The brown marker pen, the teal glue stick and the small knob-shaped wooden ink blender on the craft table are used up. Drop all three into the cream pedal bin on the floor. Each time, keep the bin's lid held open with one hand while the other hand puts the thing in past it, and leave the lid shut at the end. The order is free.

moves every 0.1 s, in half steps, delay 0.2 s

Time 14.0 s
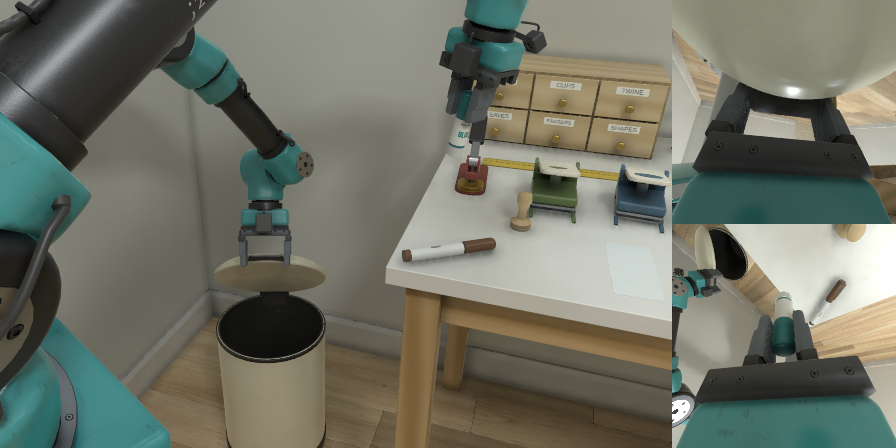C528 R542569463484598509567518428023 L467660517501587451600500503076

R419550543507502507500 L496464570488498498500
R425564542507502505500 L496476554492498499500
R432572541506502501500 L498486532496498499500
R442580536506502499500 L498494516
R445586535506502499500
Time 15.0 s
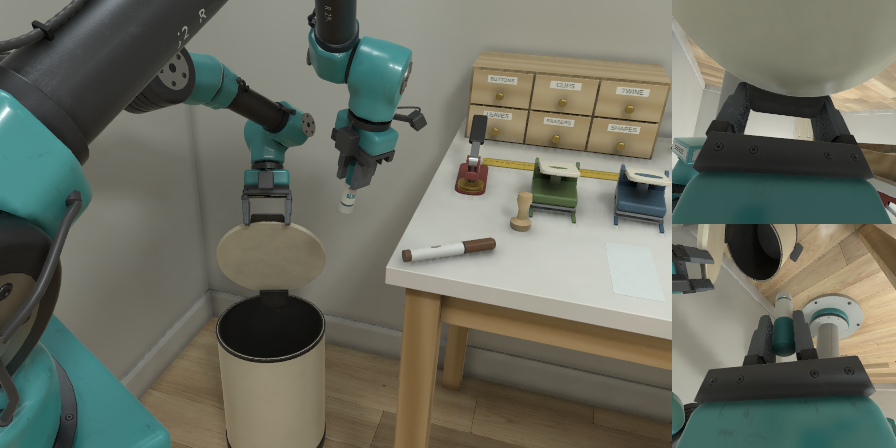C528 R505608485482596520564527428023 L466651534502582443600500504075

R457594530
R459590531505500497500
R460594529505500497500
R460594529505500497500
R459594531504500499500
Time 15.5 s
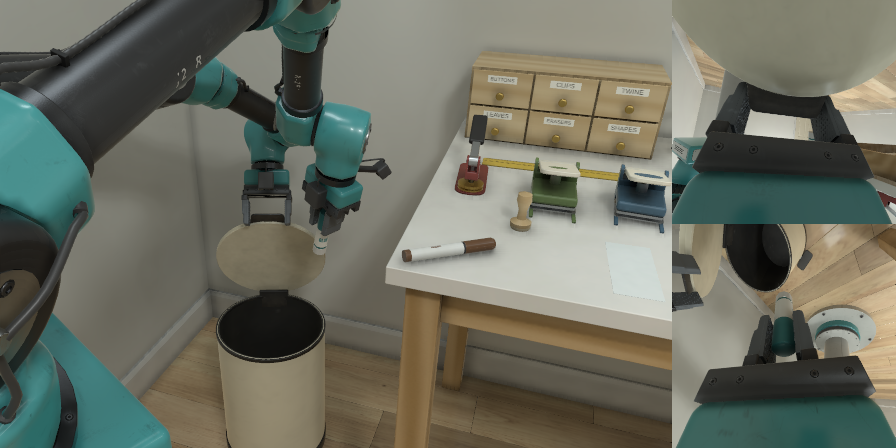C528 R494634493484596523565528429023 L466651534502582443600500504075

R459594531506500499500
R462594529506500497500
R462594529505500497500
R462594529504500499500
R462594529506500497500
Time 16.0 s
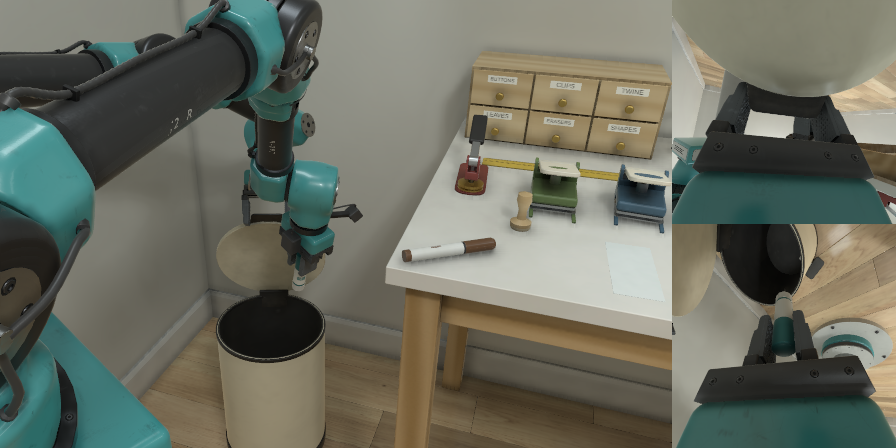C528 R483661501486595527566529430023 L466651534502582443600500504075

R461594531
R461594531505500495500
R462594529507502495500
R468582526507502495500
R473570522505502495500
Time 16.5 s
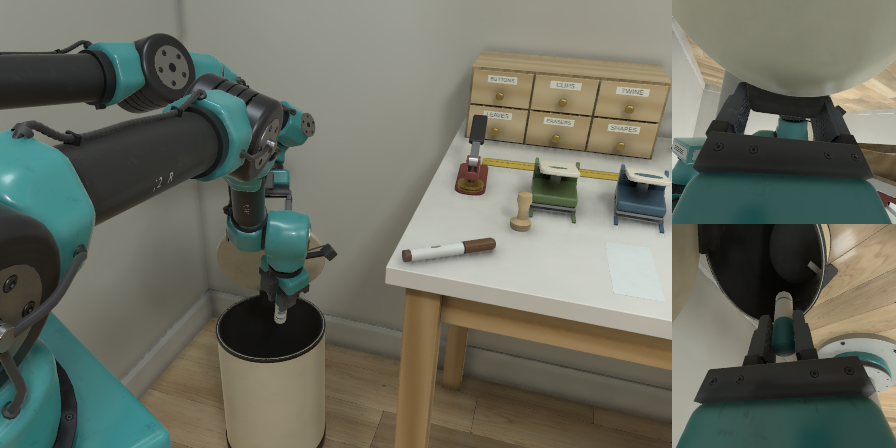C528 R472687509489594531566530432023 L466651534502582443600500504075

R481546518505502495500
R488528510
R495514505
hold
hold
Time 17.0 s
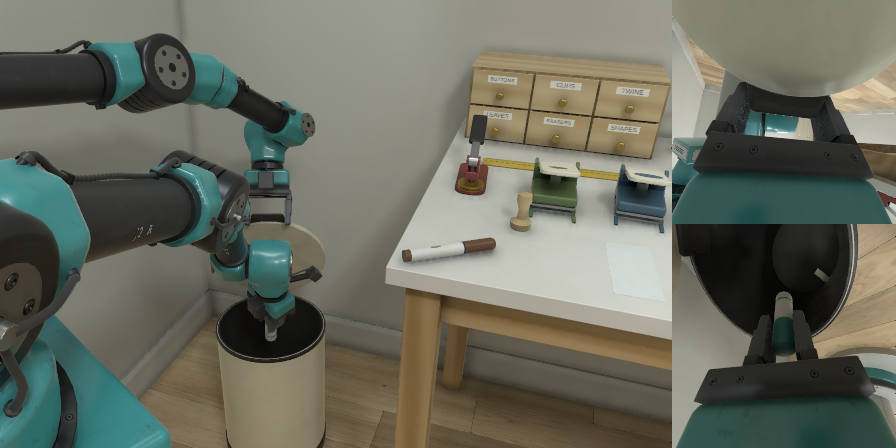C528 R467699512493594534566530432023 L466651534502582443600500504075

R500498500500500500522
hold
hold
hold
hold
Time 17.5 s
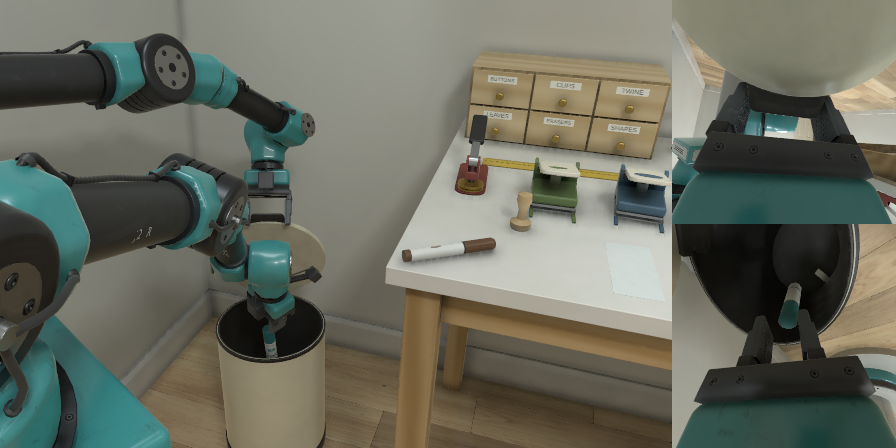C528 R467699512493594534566530432042 L466651534502582443600500504075

hold
hold
hold
R505490497
R509478495498498500500
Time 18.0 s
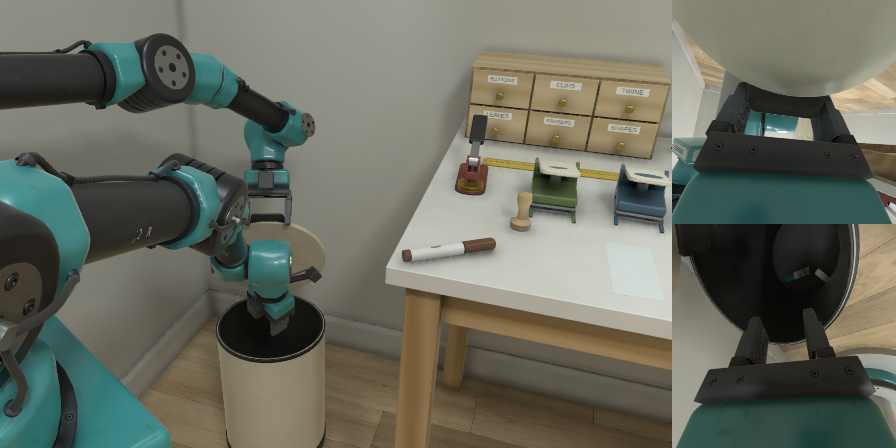C528 R467699512493594534566530432045 L466651534502582443600500504075

R518460490494498501500
R525442483492498503500
R531420480490498503500
R534412476488498500500
R540404475488498500500
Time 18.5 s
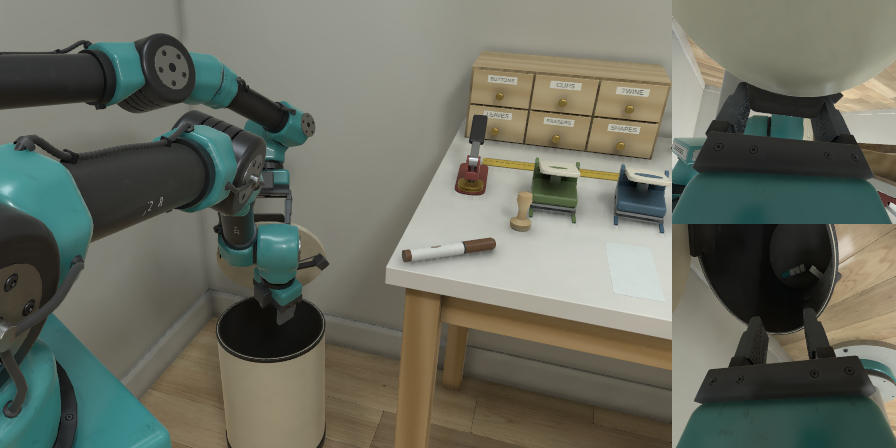C528 R472686509491595529567527431045 L466651534502582443600500504075

R540404473488498500500
R538406473488498500500
R538406473488498500500
R540404473488500498500
R540404473490500499500
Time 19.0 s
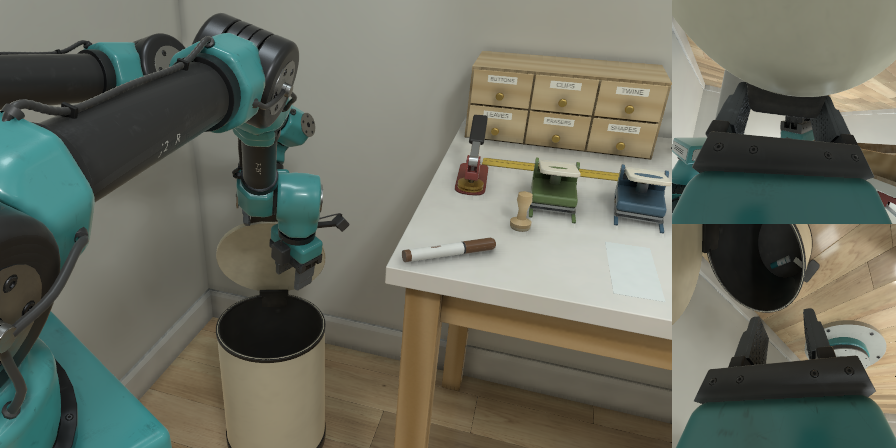C528 R482660502491598519569520430045 L466651534502582443600500504075

R542406474490500499500
R542406472490500497500
R540406473490500497500
R542406474490500497500
R542408472490500497500
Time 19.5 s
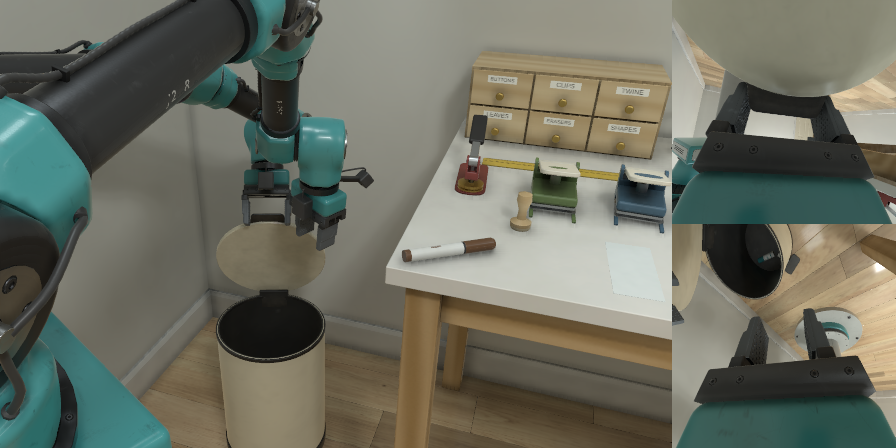C528 R494634495493599510569512429045 L466651534502582443600500504075

R544408472490500497500
R547410470490500497500
R547414468492502497500
R553414469492502497500
R555418467492500497500
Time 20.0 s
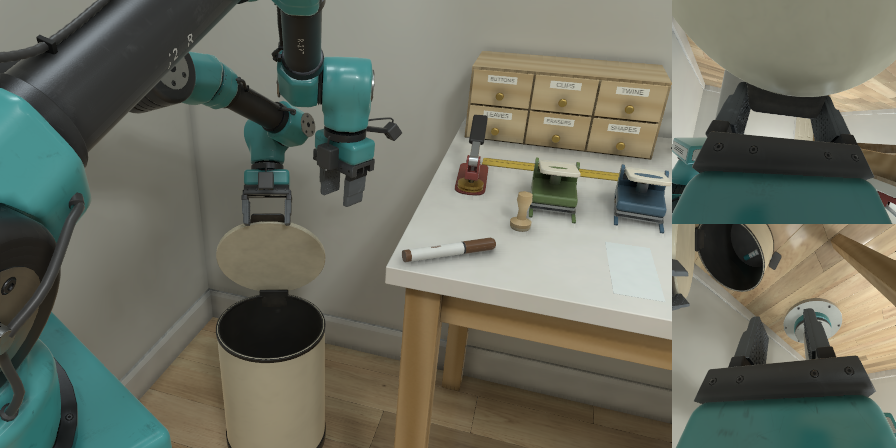C528 R506608487496600503569505428045 L466651534502582443600500504075

R562424464494500497500
R568434463494500497515
R577448458
R585460455498500498500
R589474454498498498500
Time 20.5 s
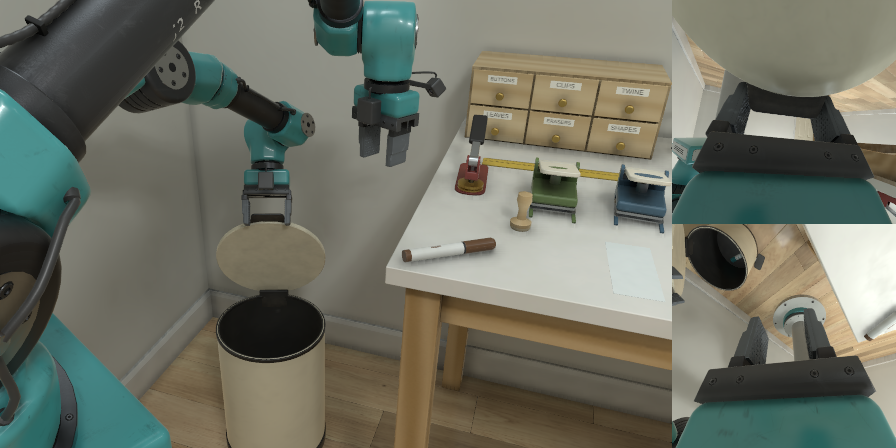C528 R524589477498600498569500428055 L466651534502582443600500504075

R591484454
R593492455
R591498456502498498500
R591502454
R591502456502498500500
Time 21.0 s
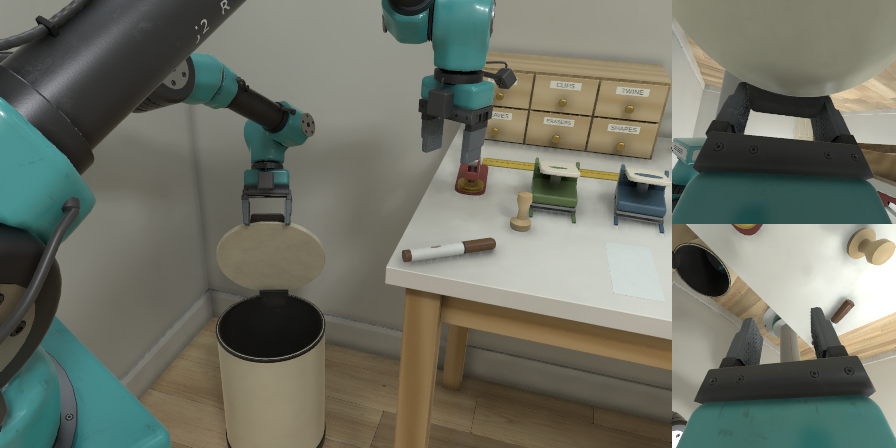C528 R549585464499600498570499429060 L466651534502582443600500504075

R582504461
R567504467502500498500
R547504478
R528502488
R511502493
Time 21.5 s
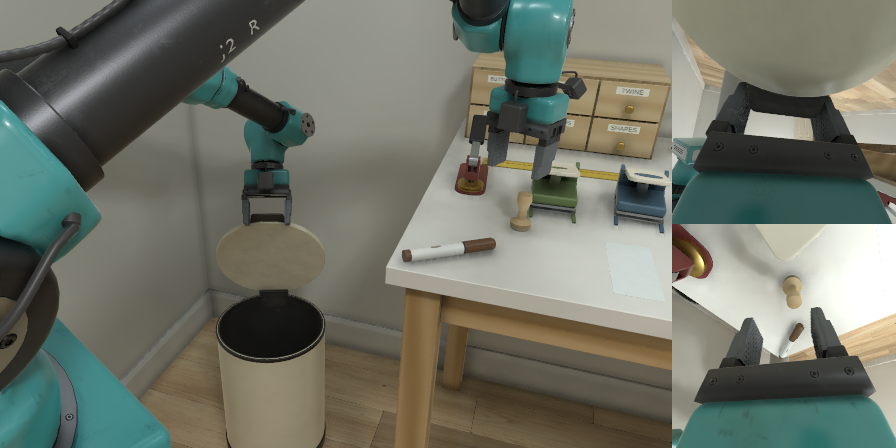C528 R570586454500600500571500429060 L466651534502582443600500504075

hold
hold
R500508502
R500518500
R500534500
R500546500
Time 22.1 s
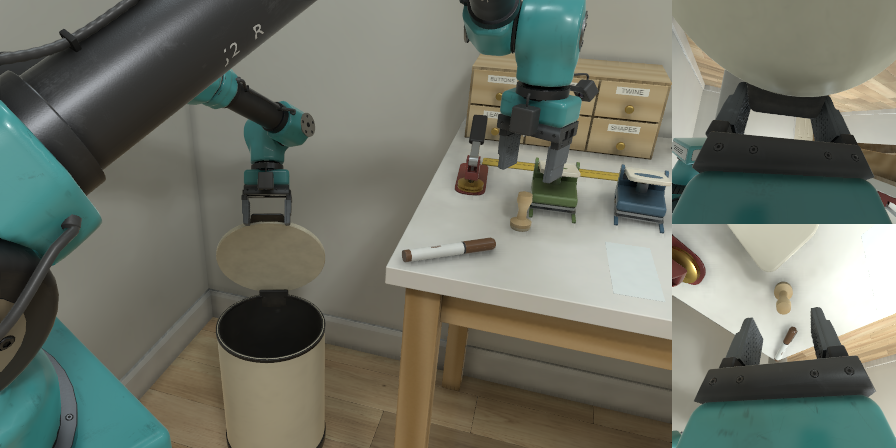C528 R571587453500600500571500429060 L466651534502582443600500504075

R500554500
R500550500
R500538500
R500522500
R500510500
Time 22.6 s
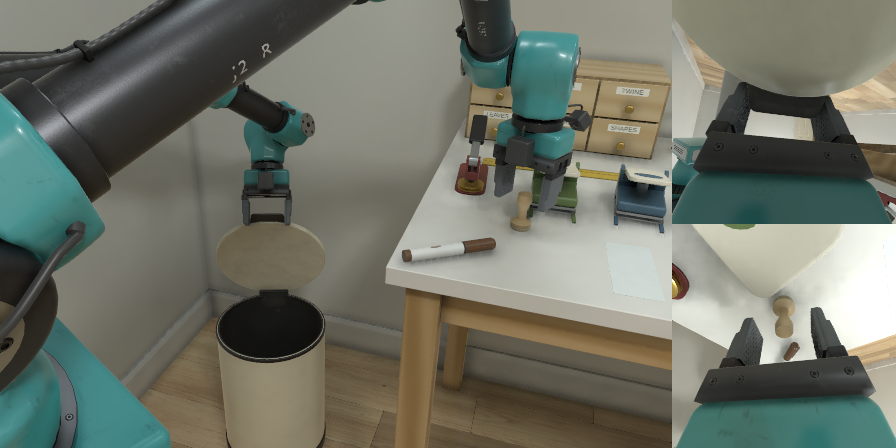C528 R571600453500600500571500429060 L466651534502582443600500504075

hold
hold
hold
R498500500500500500460
R498500500500500500460
R500500500500500500460
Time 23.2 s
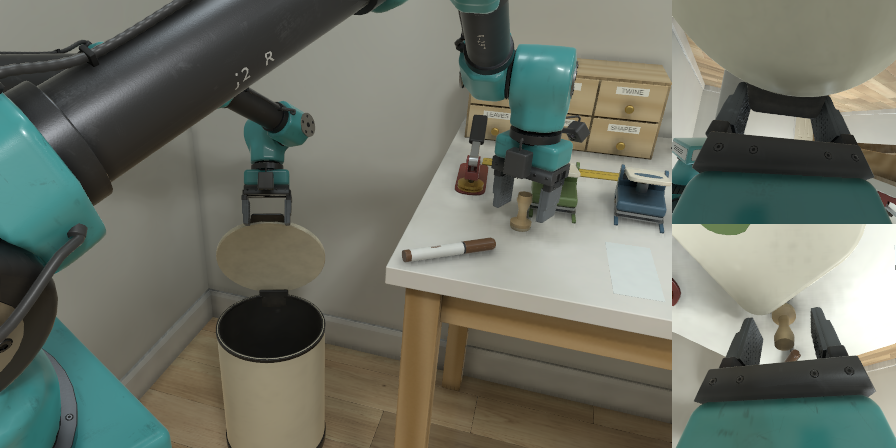C528 R571602453500600500571500429060 L466651534502582443600500504075

R500500500500500500460
R500500500500500500460
hold
hold
hold
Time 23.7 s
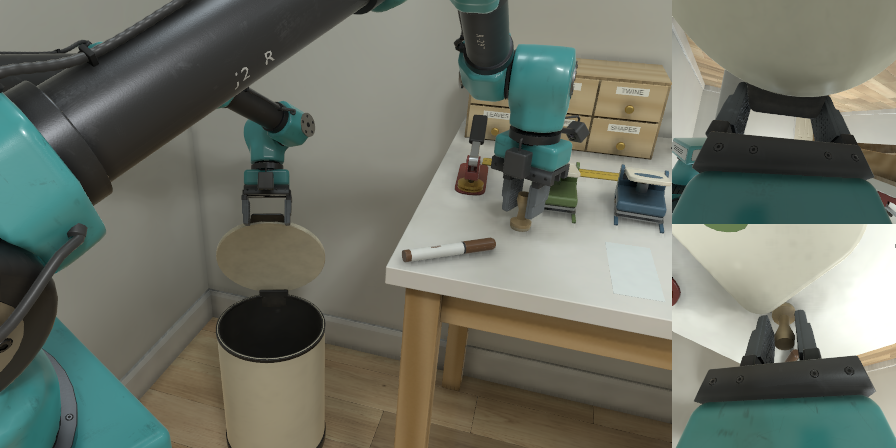C528 R571602453500600500571500429021 L466651534502582443600500504075

hold
hold
R500488500
R502474500
R500450502
R492432503
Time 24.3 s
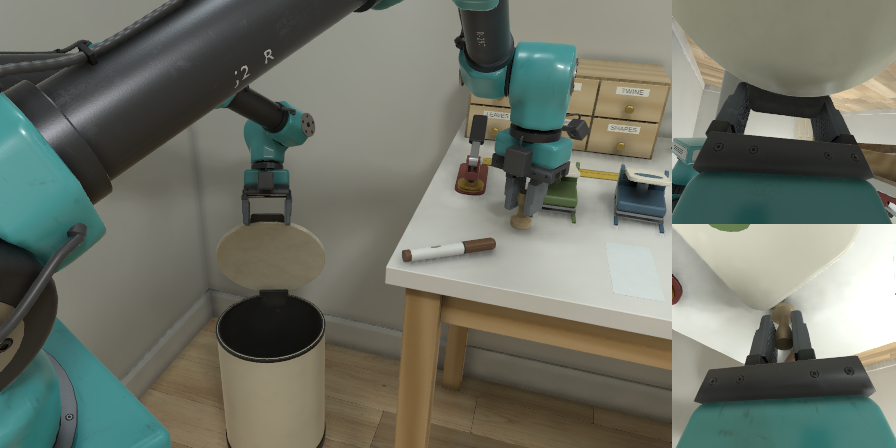C528 R571599453500600500571500429020 L466651534502582443600500504075

R470422514502500502500
R444424526503500506500
R424440538505500509500
R411458542507500509500
R405476547507500507500
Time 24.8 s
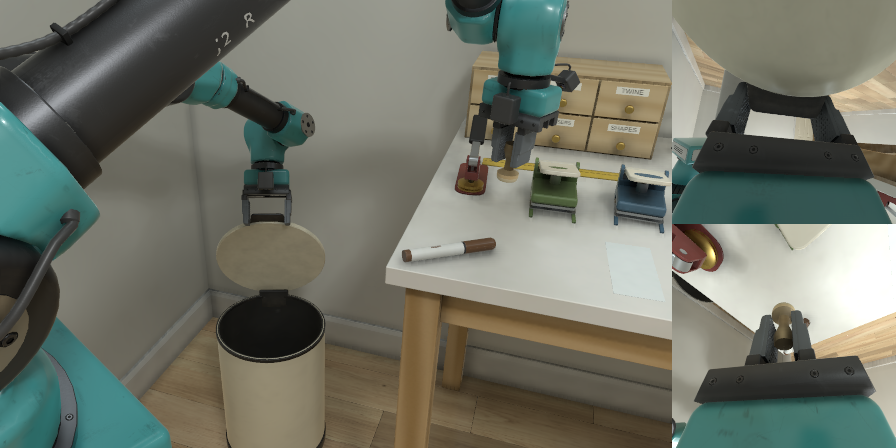C528 R560580459497600502571504429020 L466651534502582443600500504075

R405490547507502507500
R403506547507502509500
R406520547507500509500
R410538548507500507500
R419554543507500505500
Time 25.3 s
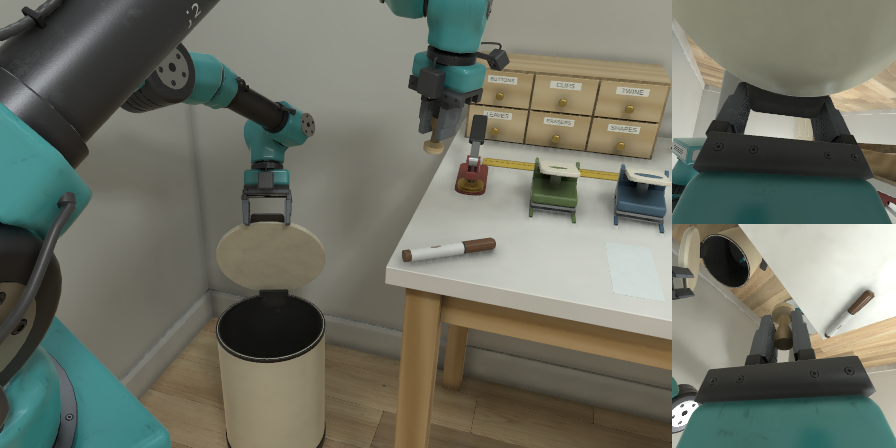C528 R533579472489599509569514429020 L466651534502582443600500504075

R426570540506502503500
R436576537506500501500
R443582534506500501500
R445588533506500501500
R449588529506500501500
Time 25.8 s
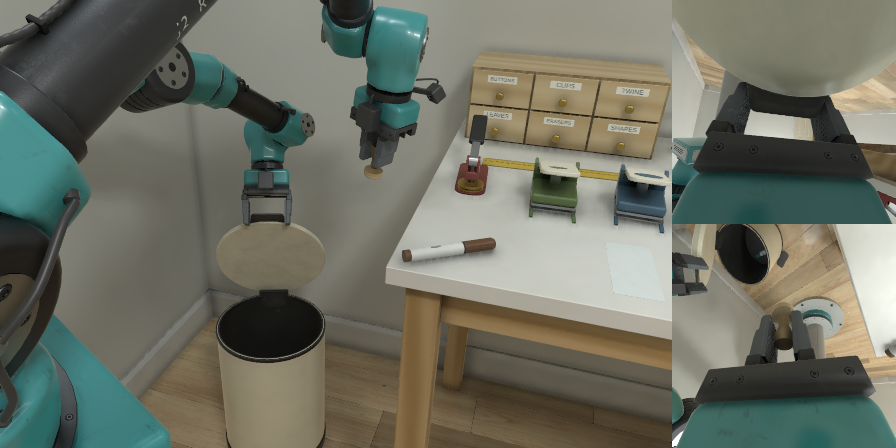C528 R514598483487598514569519430020 L466651534502582443600500504075

R451588530506502501500
R451592530506502501500
R453594530506500501500
R456590528506500501500
R456592528506500501500
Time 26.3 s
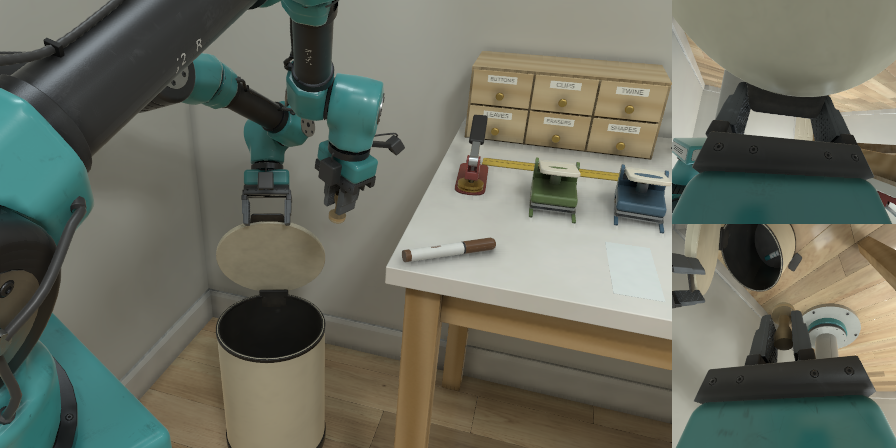C528 R500624492487597519568523430020 L466651534502582443600500504075

R455594530506500499500
R456594528506500499500
R454594528506500501500
R456594528506500501500
R456596528508500499500
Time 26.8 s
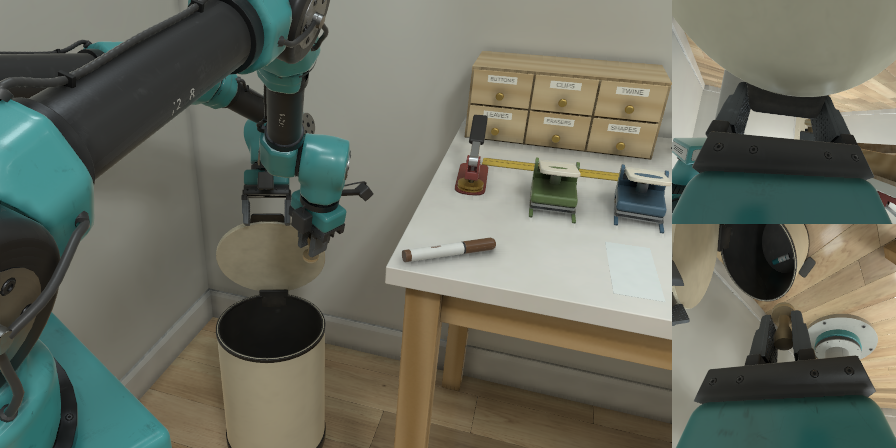C528 R488649499486596524568527432020 L466651534502582443600500504075

R458594526508502499500
R458594528506502499500
R458594528506500499500
R458594528508500497500
R458592526508502497500
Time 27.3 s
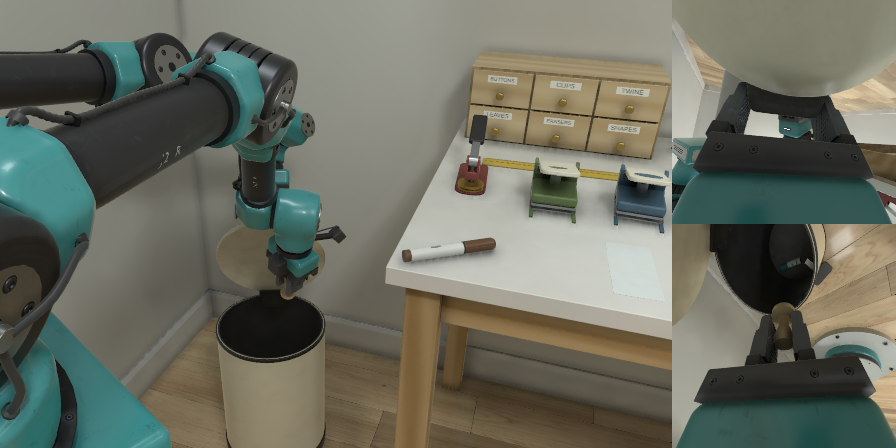C528 R475676507487595529568530433020 L466651534502582443600500504075

R462584525508504497500
R471568522506504497500
R479550517505502497500
R488528510
R494512503502500498500
